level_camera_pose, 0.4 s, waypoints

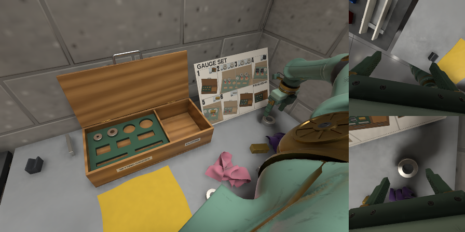R 460 526 560, -1 100 1, 92 0 39, 82. L -443 328 -39, 1 100 0, 74 0 67, 110. Base. Head -42 45. Camera 608, 0 71 71, 100 0 0
R615632390499600501592500539082 L389582240501600500574500567110 B500500500 E500500

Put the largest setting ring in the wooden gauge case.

R615635390500600501592500539074
